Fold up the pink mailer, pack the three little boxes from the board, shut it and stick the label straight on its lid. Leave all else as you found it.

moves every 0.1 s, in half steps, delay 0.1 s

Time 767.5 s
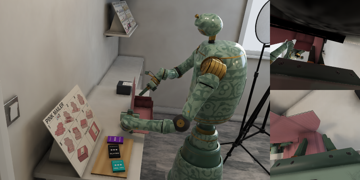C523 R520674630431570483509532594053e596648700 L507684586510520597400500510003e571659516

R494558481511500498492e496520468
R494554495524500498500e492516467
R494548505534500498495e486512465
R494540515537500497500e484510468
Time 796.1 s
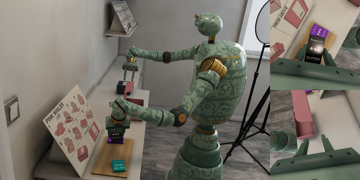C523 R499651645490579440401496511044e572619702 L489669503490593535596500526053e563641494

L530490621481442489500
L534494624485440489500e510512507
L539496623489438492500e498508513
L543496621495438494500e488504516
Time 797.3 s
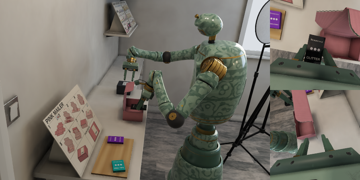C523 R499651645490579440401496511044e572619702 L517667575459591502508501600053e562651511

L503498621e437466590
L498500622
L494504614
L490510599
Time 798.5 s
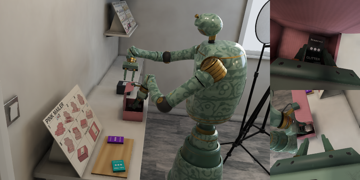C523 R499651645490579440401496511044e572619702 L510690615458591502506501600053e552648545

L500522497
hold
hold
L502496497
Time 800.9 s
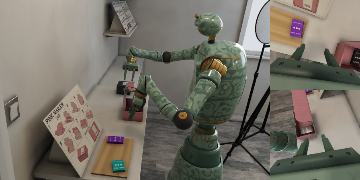C523 R499651645490579440401496511044e572619702 L503668540466594501502500600066e566640490

L455544403498496513500
L461562417499496514500
L468566445
L474558474498500506500
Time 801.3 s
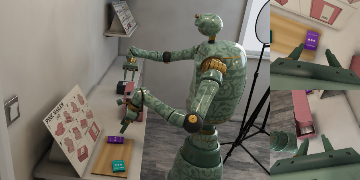C523 R499651645490579440401496511044e572619702 L493678521459591500500500600076e575640483

L485538494
hold
hold
hold
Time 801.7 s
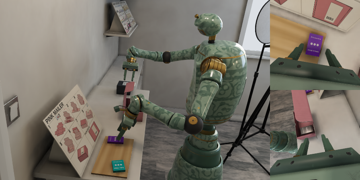C523 R499651645490579440401496511044e572619702 L490684519458591500500500600076e577643485

hold
hold
L493514500500498500497
L486528499
L486532499
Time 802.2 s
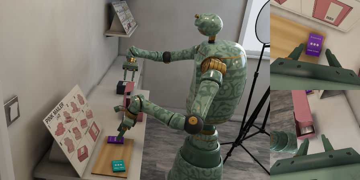C523 R499651645490579440401496511044e572619702 L490685519458591499500501600072e576643485

L493526500
L497514500
hold
hold
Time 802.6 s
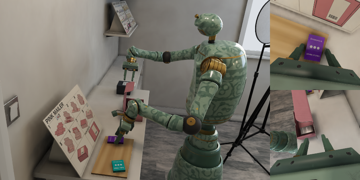C523 R499651645490579440401496511044e572619702 L487691519458591499499500600073e576645488

L503498500500500500487
hold
hold
hold
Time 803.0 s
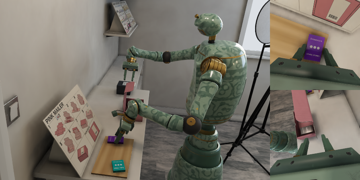C523 R499651645490579440401496511044e572619702 L488691519458591499499500600060e576645488

L500500500500500500488
hold
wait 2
L502494501500500500494
L506472499
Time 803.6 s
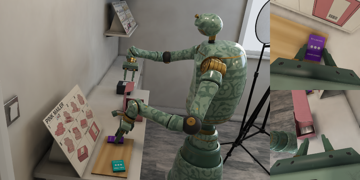C523 R499651645490579440401496511044e572619702 L488691519458591499499501600053e576645488

L510448500
L513436499
L513438499
L508460499
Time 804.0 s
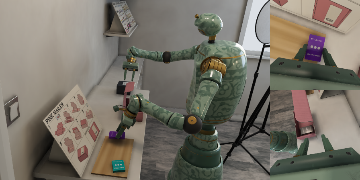C523 R499651645490579440401496511044e572619702 L489682519458591499499501600053e575642485

hold
hold
hold
L512466538501500498500
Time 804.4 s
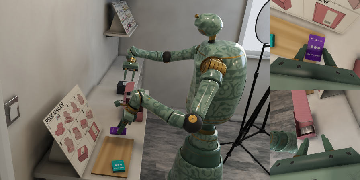C523 R499651645490579440401496511044e572619702 L490677519458591499499501600053e575640483

L525438578
L539446603500502493500
L550474615499504487500e452514552
L557488618500506490500e458520558
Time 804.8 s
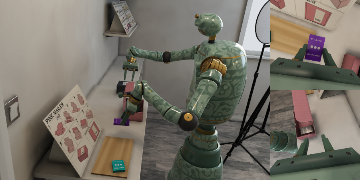C523 R499651645490579440401496511044e572619702 L496668533460592500500500600053e569640487

L564492619501506496500e463520557
L570492618500506503500e470522558
L570494615500504507500e474524566
L555494614501504508500e472522576
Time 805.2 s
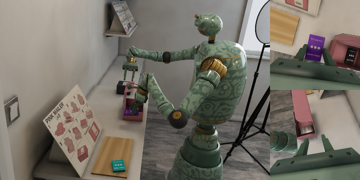C523 R499651645490579440401496511044e572619702 L509667557463593501503501600053e561644499

L535496615502504507500e468518591
L512500613e468514598
L490508602500500503500e476510597
L473526577
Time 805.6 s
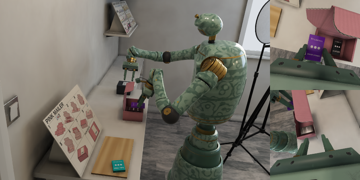C523 R499651645490579440401496511044e572619702 L516667585458591502505501600053e554649523

L466544550
L472560524
L484568508502502501500
L492570501
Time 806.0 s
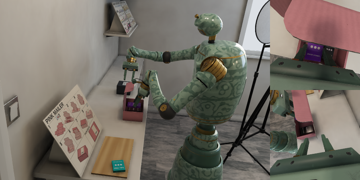C523 R499651645490579440401496511044e572619702 L510676594458591501505501600053e555650529

L496568499
L498558496
L499542494500500500510
L501522496
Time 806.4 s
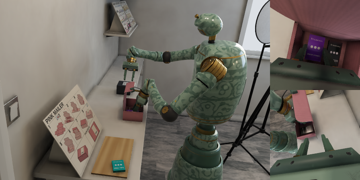C523 R499651645490579440401496511044e572619702 L509690595458591502505501600053e557653528

L501508498
hold
L501494498
L508474499
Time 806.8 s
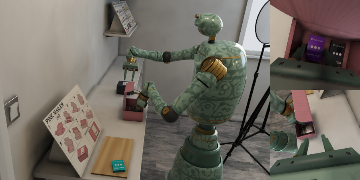C523 R499651645490579440401496511044e572619702 L509693594458591501505501600063e558653527

L516452499
L520438500e493494502
L523430499
L524426498500500500500
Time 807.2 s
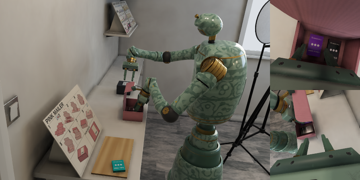C523 R499651645490579440401496511044e572619702 L512684594458591502505500600063e558653528

L525426489
L522446447
L517472401
L512486375
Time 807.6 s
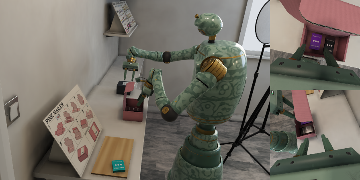C523 R499651645490579439401496511044e572619702 L517669587457590503506500600063e559652521

L503488374501494496500
L484492377502472484500
L462498378503450472500e484430414
L448500378504436468500
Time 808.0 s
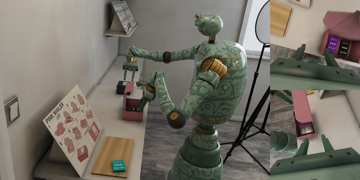C523 R499651645490579440401496511044e572619702 L517667564461592500498499600063e562647503

L444498377505432469500
L446498377508432476500
L454498377509432484500e509466460
L458500375504430491500e516474465
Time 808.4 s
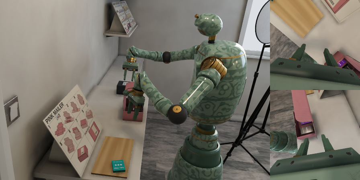C523 R499651645490579440401496511044e572619702 L505667538485598492450500587063e559633490

L463502374500430497500e515474469
L468502370493428502500e516476472
L476506374486428505505e512482477
L480518374478430506500e507490488
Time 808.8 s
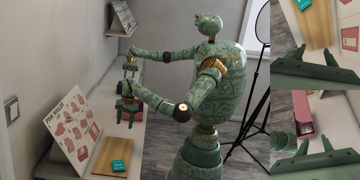C523 R499651645490579440401496511044e572619702 L497667510494599488413501550063e562627483

L483530374469434505507
L490542379465436504500
L494552386463438503500
L500556416474460501500
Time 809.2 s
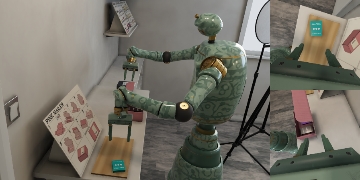C523 R499651645490579440401496511044e572619702 L493673483502595468400502500075e561626482

L503554445487484501500
L503534472
hold
hold
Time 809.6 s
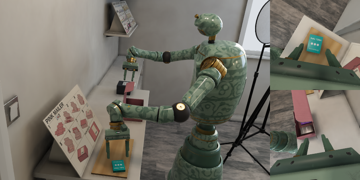C523 R499651645490579440401496511044e572619702 L493683470509591459402501480075e560629486

hold
hold
L502500501499500502500
L504510495499500502497
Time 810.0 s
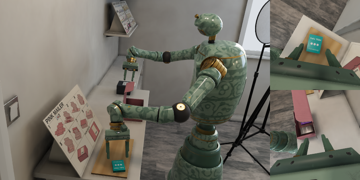C523 R499651645490579440401496511044e572619702 L493683470509591458402501481075e560629486

L507528483
L508538479
L505536484
L503524492
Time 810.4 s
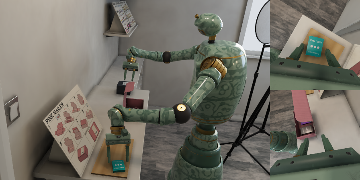C523 R499651645490579440401496511044e572619702 L494689467508590458402500481072e561630486

hold
L501500498
hold
L500500500500500500488
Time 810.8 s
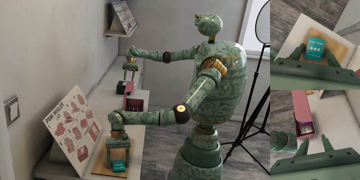C523 R499651645490579440401496511044e572619702 L494692466508590458402500481072e561631486

hold
hold
hold
L502498501500500500488
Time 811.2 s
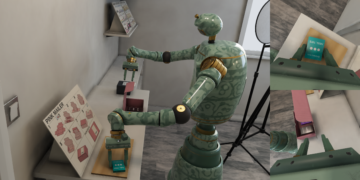C523 R499651645490579440401496511044e572619702 L494692466508590458402500481060e561631486

hold
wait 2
L501498498500500500493
L501498498500500500504
L500484503
